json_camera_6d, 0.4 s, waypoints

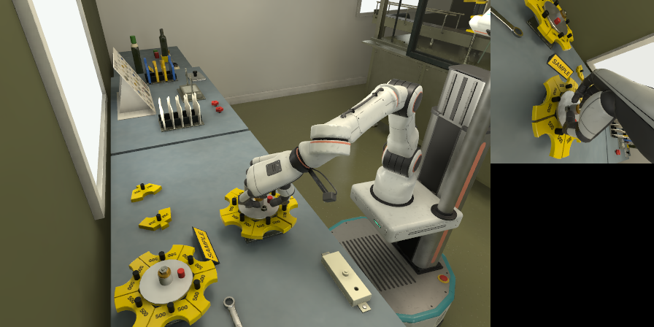R 55 117 919, -1 55 84, -100 7 -6, 12, tips 24 43 155, 25 90 156, 9 62 105, -14 57 93, -30 55 85. Camera 700, -3 -84 -55
{"arm": {"position": [0.055, 0.117, 0.919], "rotation": [0.089, 0.834, -0.545, -0.996, 0.067, -0.061], "gripper": 0.012, "thumb": [0.024, 0.043, 0.155], "index": [0.025, 0.090, 0.156], "middle": [0.009, 0.062, 0.105], "ring": [-0.014, 0.057, 0.093], "little": [-0.030, 0.055, 0.085]}}

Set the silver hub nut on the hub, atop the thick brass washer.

{"arm": {"position": [0.051, 0.125, 0.927], "rotation": [0.105, 0.834, -0.542, -0.994, 0.077, -0.073], "gripper": 0.012, "thumb": [0.024, 0.043, 0.154], "index": [0.025, 0.089, 0.157], "middle": [0.009, 0.062, 0.105], "ring": [-0.014, 0.057, 0.093], "little": [-0.030, 0.056, 0.085]}}
